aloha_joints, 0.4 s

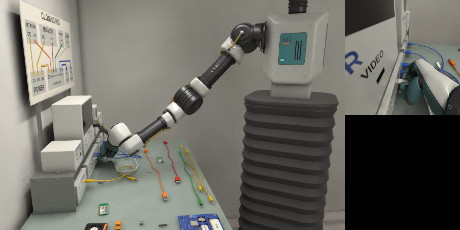R joints 18 36 34 -17 -67 157, 283 -741 26, 24 -53 -81, -89 -45 3, 2, tips 15 35 107, 18 57 110, 7 45 63, -10 43 56, -22 42 51. Torso joints 446. Base. Camera 1148 85 470, -87 -45 -21, -46 89 0
[0.311, 0.632, 0.585, -0.295, -1.169, 2.739, 0.02, 0.015, 0.035, 0.107, 0.018, 0.057, 0.110, 0.007, 0.045, 0.063, -0.010, 0.043, 0.056, -0.022, 0.042, 0.051, 0.446, 0.000, 0.000, 0.000]

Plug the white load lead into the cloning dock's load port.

[0.353, 0.631, 0.523, -0.316, -1.133, 2.737, 0.00, 0.021, 0.059, 0.089, 0.024, 0.033, 0.090, 0.007, 0.045, 0.063, -0.010, 0.044, 0.056, -0.021, 0.041, 0.052, 0.446, 0.000, 0.000, 0.000]
